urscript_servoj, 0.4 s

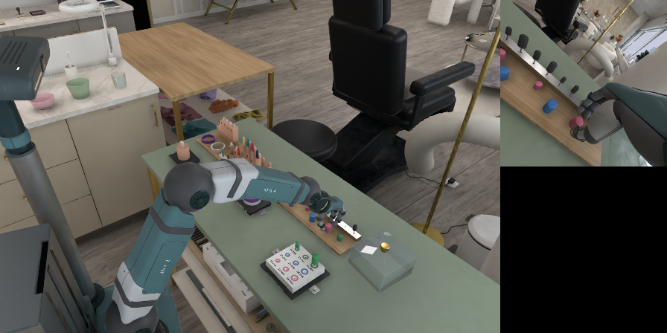R joints -15 25 98 18 0, 652 171 38, 4 1 -100, 97 25 4, 26, tips 15 26 125, 24 67 126, 6 67 125. Torso joints 476. Camera 160 -538 870, 26 76 -59, 94 -33 -1
servoj([-0.2566, 0.4309, 1.7144, 0.3064, -0.0001])
rq_move(186)
set_thumb([0.015, 0.026, 0.125])
set_index([0.024, 0.067, 0.126])
set_middle([0.006, 0.067, 0.125])
set_torso([0.476])

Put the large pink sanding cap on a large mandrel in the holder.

servoj([-0.2551, 0.4347, 1.7179, 0.3001, -0.0010])
set_thumb([0.015, 0.026, 0.124])
set_index([0.024, 0.068, 0.126])
